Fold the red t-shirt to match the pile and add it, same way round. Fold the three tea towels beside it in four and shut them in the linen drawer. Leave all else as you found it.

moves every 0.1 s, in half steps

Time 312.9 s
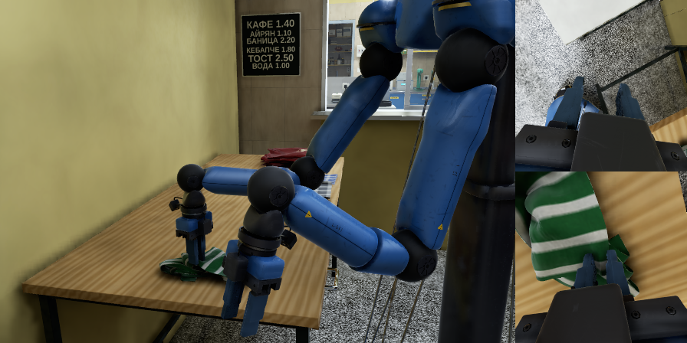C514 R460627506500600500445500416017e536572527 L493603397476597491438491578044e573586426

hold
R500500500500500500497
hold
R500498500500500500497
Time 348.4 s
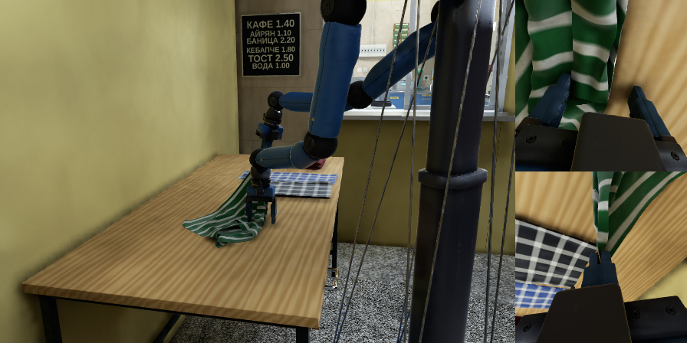C514 R507588659476596513412485455002e591525614 L504637603500600500597500477078e548553541

hold
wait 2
L505498499
L511498497
L516498496
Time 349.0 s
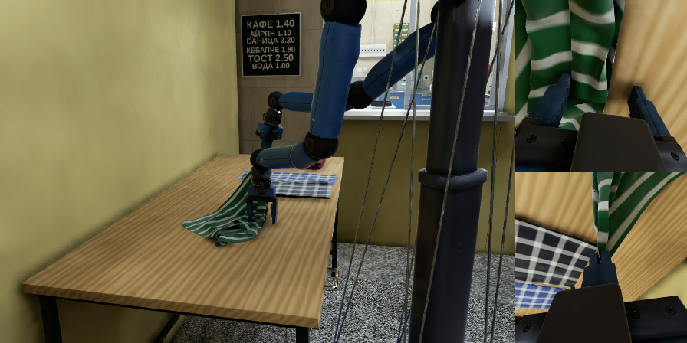C514 R507588659476596513412485455002e591525614 L505637603500600500597500477078e548553540

L522496495
L525496494
L527498493
L527498493
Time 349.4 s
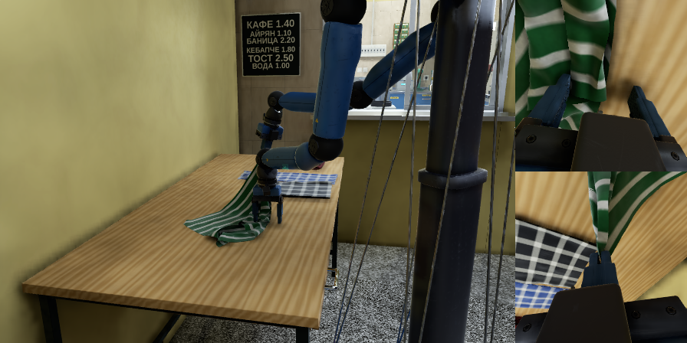C514 R507588659476596513412485455002e591525614 L510636602500600500597500477078e551554537

L525496494
L519498495
L511498497
L505498499
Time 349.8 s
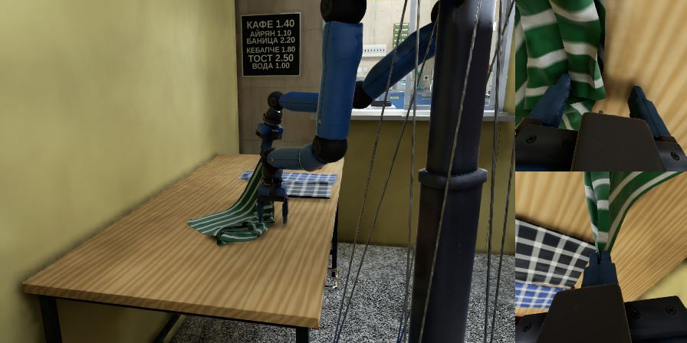C514 R507588659476596513412485455002e591525614 L515636601500600500597500477078e553554534

L503500499
hold
hold
hold
L505500499
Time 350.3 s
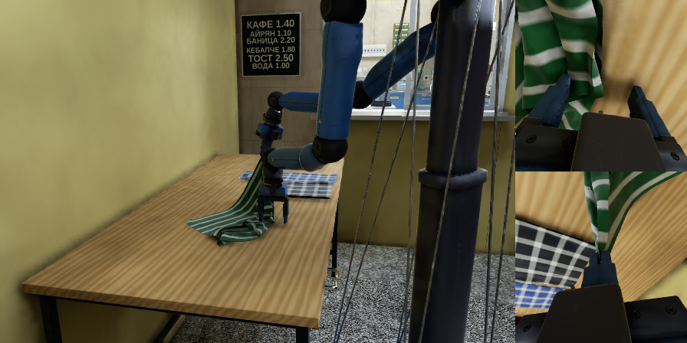C514 R507588659476596513412485455002e591525614 L515636601500600500597500477078e553554534

L511500497
L521500496
L529500494
L533500492
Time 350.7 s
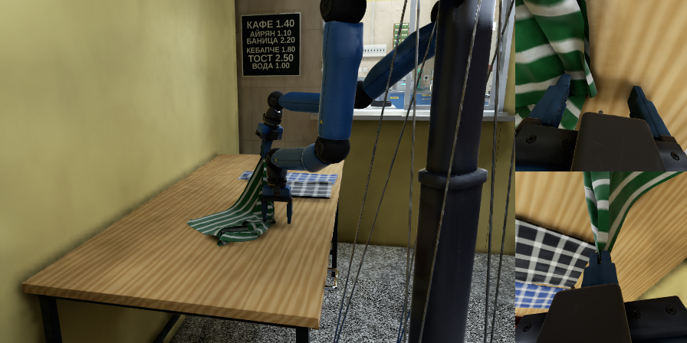C514 R507588659476596513412485455002e591525614 L519636600500600500597500477078e555554532

L535500493
L535500493
L532500494
L522502495
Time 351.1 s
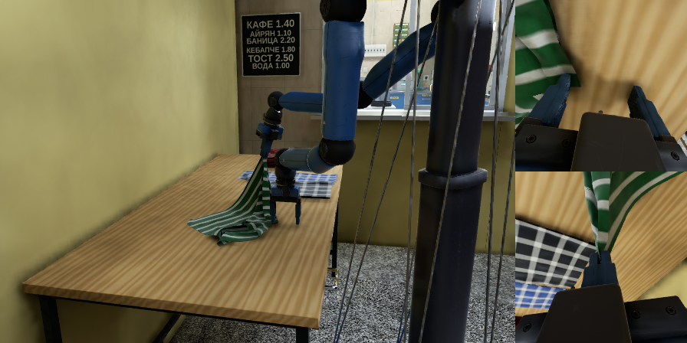C514 R507588659476596513412485455002e591525614 L526636598500600500597500477078e557555528

L514500497
L507500500
L503500499
hold
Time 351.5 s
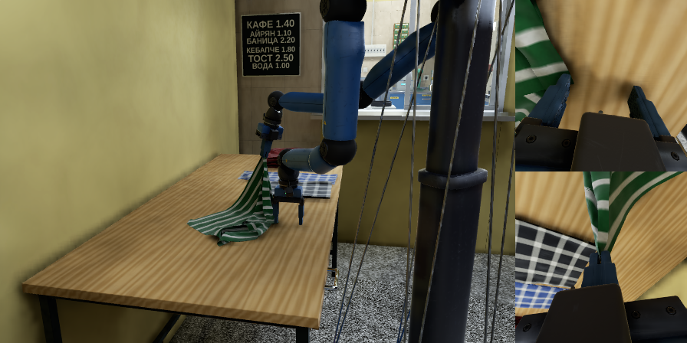C514 R507588659476596513412485455002e591525614 L528636598500600500597500477078e558555527

hold
hold
L500494500500498500460
L497488501500496500460
L492480502500492500460
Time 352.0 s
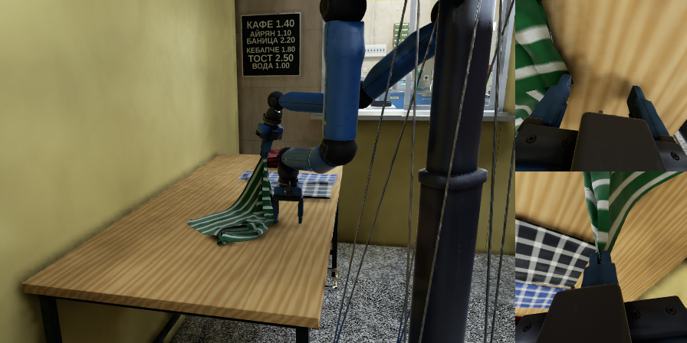C514 R507588659476596513412485455002e591525614 L528634598500600500598500479069e558555527

L484478504500486500460
L471482506501476498460
L458490507499466497460
L445494509499462497474
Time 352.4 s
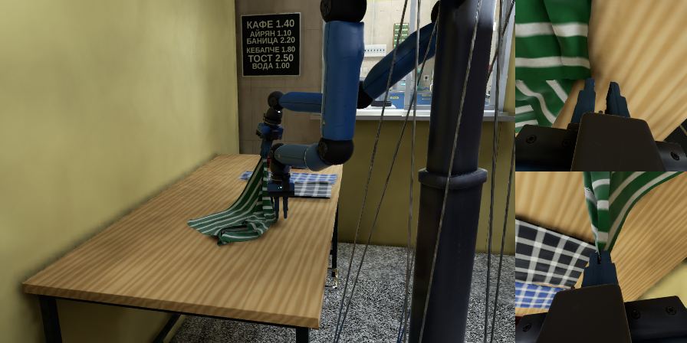C514 R507588659476596513412485455002e591525614 L520631599502600500600498500011e556554530

L439494512499462497500
L443496513499464497500
L453500509501470498500
L464508506500482500500
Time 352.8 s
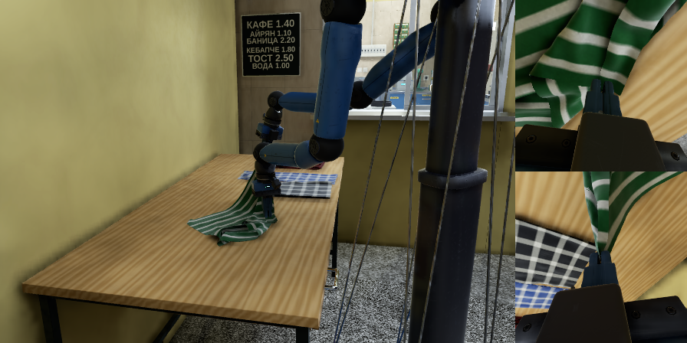C514 R507588660476596513412485455002e591525614 L509631602504600501597496524004e551554536

L474516505500494500500
L486518503
L495518501
L497518501
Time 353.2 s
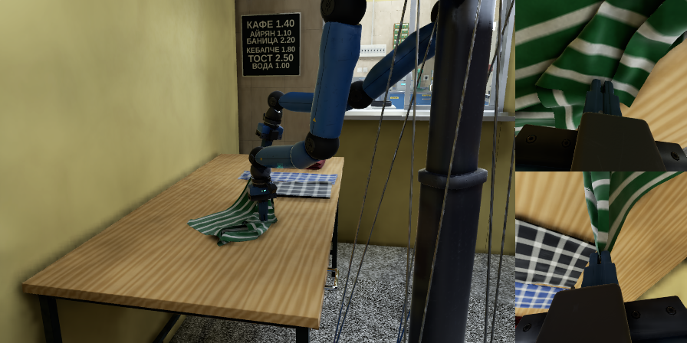C514 R507588659476596513412485455002e591525614 L506635602504600501597496525004e548553540

L499516502
L500510500
L501506498
L501502498500500500497
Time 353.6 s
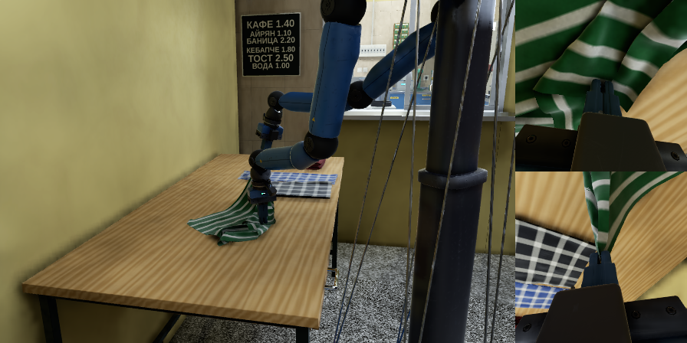C514 R507588659476596513412485455002e591525614 L506637603504600501597496525004e548553540

hold
hold
L500500500500500500507
hold
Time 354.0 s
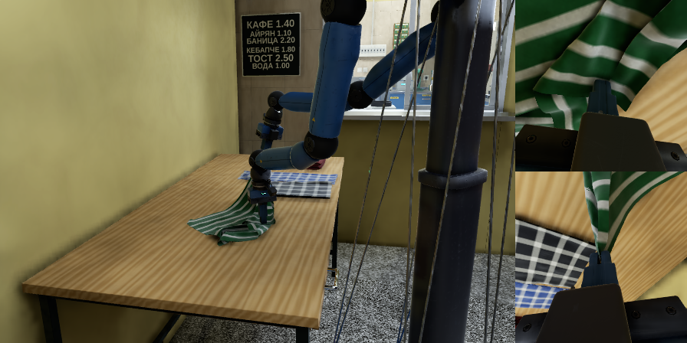C514 R507588659476596513412485455002e591525614 L506637603504600501597496525000e548553540

hold
hold
L500500500500500500497
hold
hold
